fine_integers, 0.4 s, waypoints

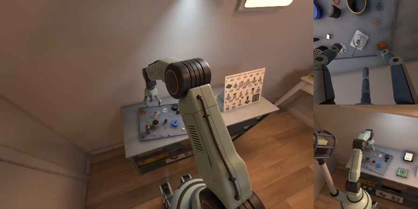R 582 63 931, 1 0 -100, 69 72 0, 82, tips 0 -71 147, 33 19 152, -33 19 152. Base. Camera 48 187 1515, 64 -20 -74, -30 -95 0
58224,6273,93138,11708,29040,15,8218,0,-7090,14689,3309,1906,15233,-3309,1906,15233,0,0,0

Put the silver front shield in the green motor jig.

58224,6273,93038,11708,29040,15,5841,0,-7492,14679,1655,972,14934,-1656,972,14934,-18,0,0
